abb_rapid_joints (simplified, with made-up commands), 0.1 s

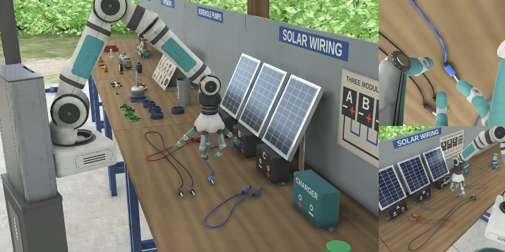R joints 23 19 118 5 43 84, 488 -160 97, 2 6 -100, -35 -93 -6, 48, tips 0 -32 147, 113 -36 129, 19 25 147, -19 26 147, -113 -36 129. Torso joints 679. Base. Camera -403 -1512 719, 49 82 -31, 85 -52 -3
MoveAbsJ [22.5,19.1,117.8,5.3,43.4,84.2], v10, fine, tool0;
g_MoveTo 47.8;
Set_thumb [0.0,-32.5,146.6];
Set_index [112.8,-36.5,129.3];
Set_middle [18.5,25.3,146.9];
Set_ring [-18.9,25.7,146.8];
Set_little [-113.0,-36.4,128.9];
Set_torso [678.6];
Set_base [0.0,0.0,0.0];

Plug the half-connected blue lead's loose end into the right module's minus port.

MoveAbsJ [23.5,18.7,118.3,6.0,43.1,85.2], v60, fine, tool0;
g_MoveTo 47.5;
Set_index [112.7,-36.5,129.6];
Set_middle [18.5,25.5,146.9];
Set_ring [-19.0,25.8,146.8];
Set_little [-113.6,-37.0,128.7];
Set_base [0.1,0.0,0.0];
